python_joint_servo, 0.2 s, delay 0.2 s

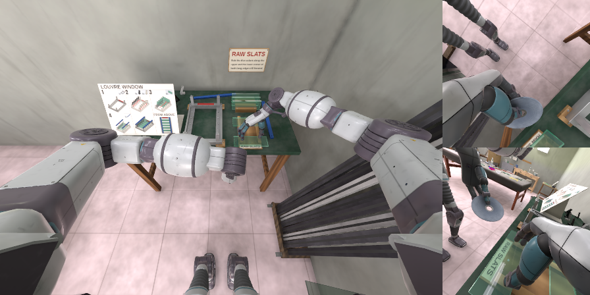R joints 73 37 -81 67 116 -72 -76, 680 -176 54, -20 2 -98, -11 99 4, 88, tips 22 4 153, 33 112 155, 9 112 155. L joints 69 27 -97 123 38 -85 -99, 479 -57 79, 78 -25 -57, 55 -17 82, 0, tips 22 -48 152, 34 -66 155, 9 -67 154. Torso joints 556. Base. Head 0 54. Camera 119 0 726, 58 0 -81, 0 -100 0
right.servo_j([1.272, 0.653, -1.421, 1.164, 2.028, -1.257, -1.326])
right.gripper.move(0.088)
right.move_thumb(0.022, 0.004, 0.153)
right.move_index(0.033, 0.112, 0.155)
right.move_middle(0.009, 0.112, 0.155)
left.servo_j([1.203, 0.475, -1.687, 2.138, 0.662, -1.477, -1.726])
left.gripper.move(0.000)
left.move_thumb(0.022, -0.048, 0.152)
left.move_index(0.034, -0.066, 0.155)
left.move_middle(0.009, -0.067, 0.154)
torso.move(0.556)
base.move(0.000, 0.000, 0.000)
head.move(0.002, 0.951)

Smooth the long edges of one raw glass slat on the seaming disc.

right.servo_j([1.244, 0.602, -1.416, 1.062, 2.024, -1.278, -1.371])
right.gripper.move(0.087)
right.move_thumb(0.020, 0.005, 0.153)
right.move_index(0.033, 0.111, 0.155)
right.move_middle(0.009, 0.111, 0.155)
left.servo_j([1.207, 0.474, -1.684, 2.128, 0.669, -1.472, -1.733])
left.move_thumb(0.024, -0.060, 0.148)
left.move_index(0.032, -0.059, 0.152)
left.move_middle(0.008, -0.061, 0.151)
